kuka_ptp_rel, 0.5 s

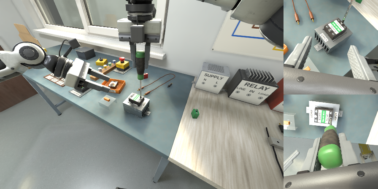R joints 114 1 -89 66 -69 101 -108, 445 48 245, 0 0 -100, -6 -100 0, 29. L joints 76 76 -71 117 121 -51 -40, 430 181 164, 28 -76 -59, -94 -35 0, 64. Torso joints 378. Base. Head 6 42. Camera 123 9 398, 74 8 -67, 11 -99 0

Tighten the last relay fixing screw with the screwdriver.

R: PTP_REL {A1 4.13, A2 0.11, A3 -6.36, A4 0.87, A5 6.03, A6 -4.17, A7 61.33}
R: GRIP(18.9)
L: PTP_REL {A1 0.03, A2 -0.01, A3 0.02, A4 -0.04, A5 0.04, A6 -0.05, A7 0.00}
